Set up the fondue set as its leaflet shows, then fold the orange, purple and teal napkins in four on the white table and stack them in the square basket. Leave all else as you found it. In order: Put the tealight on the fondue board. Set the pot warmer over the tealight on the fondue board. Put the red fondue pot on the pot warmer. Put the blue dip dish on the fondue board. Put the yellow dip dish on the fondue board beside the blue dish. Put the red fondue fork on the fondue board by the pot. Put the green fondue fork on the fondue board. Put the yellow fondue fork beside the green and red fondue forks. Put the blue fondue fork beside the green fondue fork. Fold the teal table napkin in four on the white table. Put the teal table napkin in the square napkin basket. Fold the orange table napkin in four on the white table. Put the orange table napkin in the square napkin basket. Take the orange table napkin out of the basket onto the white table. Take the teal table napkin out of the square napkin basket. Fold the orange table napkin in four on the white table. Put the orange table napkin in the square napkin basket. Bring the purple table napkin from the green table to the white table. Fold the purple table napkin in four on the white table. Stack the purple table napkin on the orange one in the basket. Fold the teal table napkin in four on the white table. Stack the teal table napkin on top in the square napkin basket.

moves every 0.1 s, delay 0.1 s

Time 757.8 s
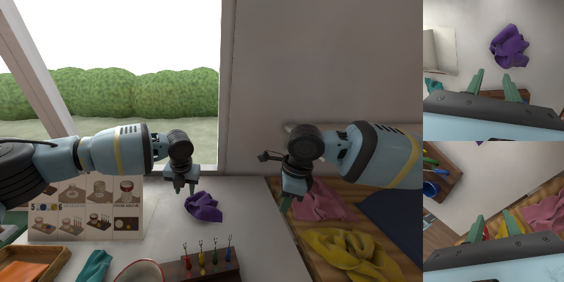C528 R553593321500600501536499593042e619535276 L476599339498599511599504484042e413536292 E500529

R471516517501493500500 L485483489499517500500
R471518516501493500500 L484483489499518501500
R471519515501493500500 L484484489499518502500
R472520514501493500500 L484485489499517502500
R471522513501493500500e473509514 L483485489499518502500
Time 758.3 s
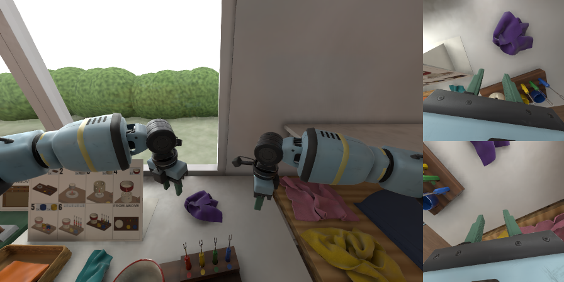C528 R538602329500600502523498597042e605540286 L467589333500599510588505453042e403533288 E500529

R472523512501493500500e472509513 L482486488500518502500
R472524511501494500500e472511512 L482487487500517502500
R472525509501494500500 L482488487500517502500e482493487
R473525508501494500500 L482489487499517502500
R474524508500494500500 L482489487499516501500
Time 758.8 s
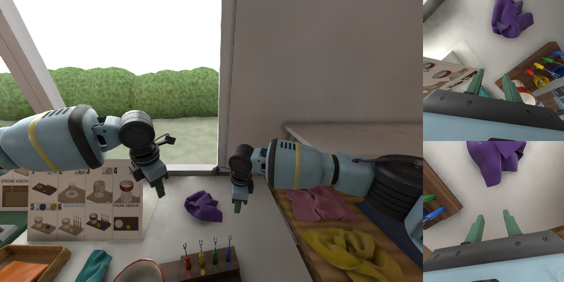C528 R522615335500600503511497599042e589546293 L458582326500599511568508427042e393530281 E500529

R480520506500495500500 L486493489499513501500
R487513504501497500500 L491495494500508501500
R494507502 L496497497500504501500
R498502500500499500500
hold
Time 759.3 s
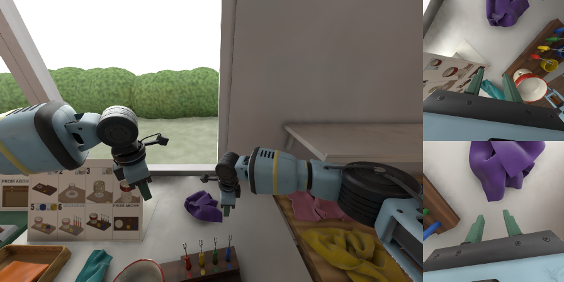C528 R515623337500600503505497600042e579551296 L452579322500599510554508416042e387529277 E500529

hold
R498504500
R495508500500499500500
R493512499500498500500
R492515499500498500497
